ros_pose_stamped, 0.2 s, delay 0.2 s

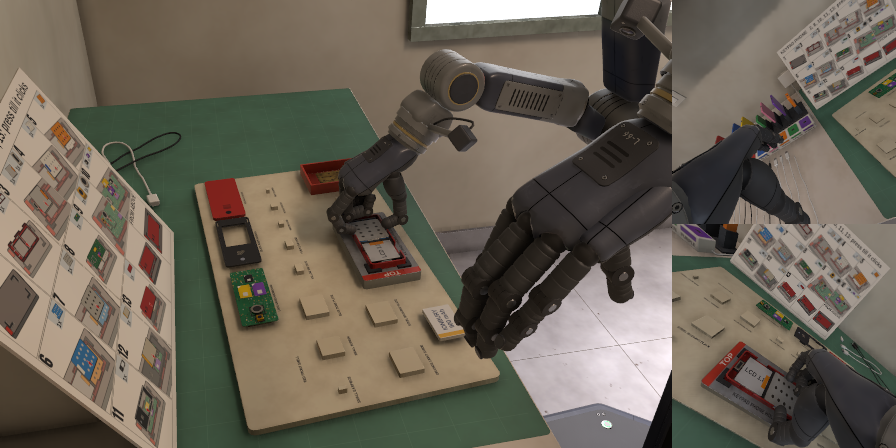R 461 -174 825, 2 5 -100, 100 1 2, 22, tips 16 21 106, 17 73 108, 6 44 69, -10 41 61, -21 40 55. L 478 260 1049, 0 0 -100, -100 0 0, 96, tips 15 12 123, 21 -106 124, 4 -106 125, -13 -107 122, -28 -104 102. Base. Camera 720 571 1350, -23 -81 -54, -96 27 0
right_pose: {position: {x: 0.4608, y: -0.1744, z: 0.8248}, orientation: {x: -0.703, y: -0.711, z: -0.023, w: 0.009}}
right_gripper: {position: 0.0223}
right_thumb: {thumb_x: 0.0160, thumb_y: 0.0207, thumb_z: 0.1063}
right_index: {index_x: 0.0165, index_y: 0.0725, index_z: 0.1079}
right_middle: {middle_x: 0.0062, middle_y: 0.0436, middle_z: 0.0686}
right_ring: {ring_x: -0.0103, ring_y: 0.0413, ring_z: 0.0609}
right_little: {little_x: -0.0214, little_y: 0.0404, little_z: 0.0554}
left_pose: {position: {x: 0.4777, y: 0.2603, z: 1.0491}, orientation: {x: 0.708, y: -0.707, z: 0.000, w: 0.002}}
left_gripper: {position: 0.0960}
left_thumb: {thumb_x: 0.0150, thumb_y: 0.0120, thumb_z: 0.1231}
left_index: {index_x: 0.0211, index_y: -0.1057, index_z: 0.1242}
left_middle: {middle_x: 0.0040, middle_y: -0.1062, middle_z: 0.1253}
left_ring: {ring_x: -0.0126, ring_y: -0.1069, ring_z: 0.1215}
left_little: {little_x: -0.0282, little_y: -0.1044, little_z: 0.1022}
base: {forward: 0.0000, left: 0.0000, turn_left: 0.000}

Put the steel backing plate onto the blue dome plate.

right_pose: {position: {x: 0.4602, y: -0.1759, z: 0.8231}, orientation: {x: -0.702, y: -0.712, z: -0.010, w: 0.001}}
right_gripper: {position: 0.0196}
right_thumb: {thumb_x: 0.0161, thumb_y: 0.0221, thumb_z: 0.1056}
right_index: {index_x: 0.0166, index_y: 0.0695, index_z: 0.1071}
right_middle: {middle_x: 0.0062, middle_y: 0.0436, middle_z: 0.0690}
right_ring: {ring_x: -0.0100, ring_y: 0.0410, ring_z: 0.0609}
right_little: {little_x: -0.0209, little_y: 0.0397, little_z: 0.0560}
left_pose: {position: {x: 0.4772, y: 0.2604, z: 1.0493}, orientation: {x: 0.708, y: -0.707, z: 0.000, w: 0.002}}
base: {forward: 0.0001, left: 0.0001, turn_left: 0.000}
